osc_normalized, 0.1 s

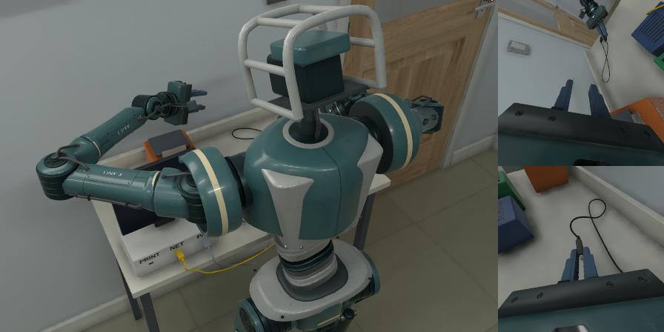R 526 -311 66, 33 75 -58, 94 -33 11, 10. L 502 64 325, 40 -82 -41, -27 32 -91, 31. Base. Camera -645 434 1182, 67 -30 -68, -42 -91 -2

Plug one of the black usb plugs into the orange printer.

[-0.018, 0.067, 0.023, 0.032, -0.065, 0.091, 1.00, -0.031, -0.051, 0.002, 0.061, 0.002, -0.079, 0.44, 0.000, 0.000, 0.000]
